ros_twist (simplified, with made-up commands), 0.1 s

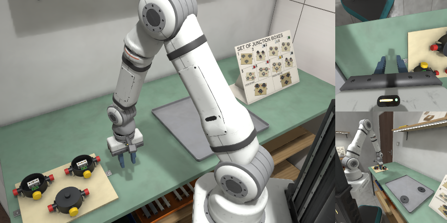R 409 -187 96, 1 0 -100, 81 58 1, 30. Base. Camera 189 457 824, 10 -79 -60, -99 -12 0

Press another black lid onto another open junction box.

twist: {linear: {x: -0.197, y: -0.147, z: -0.001}, angular: {x: -0.06, y: 0.04, z: -0.05}}
gripper: {position: 0.030}
cmd_vel: {linear: {x: 0.000, y: 0.000}, angular: {z: 0.00}}
